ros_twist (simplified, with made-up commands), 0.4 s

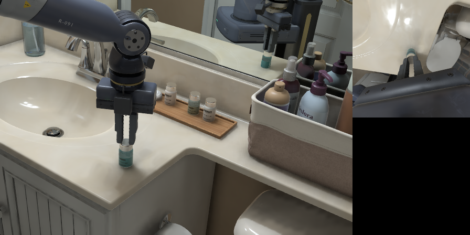R 179 -520 68, 0 0 -100, -28 -96 0, 14. Camera -612 -444 578, 85 -19 -50, -18 -98 7

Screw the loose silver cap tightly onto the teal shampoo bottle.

twist: {linear: {x: -0.001, y: 0.001, z: -0.013}, angular: {x: -0.01, y: 0.00, z: -1.03}}
gripper: {position: 0.014}
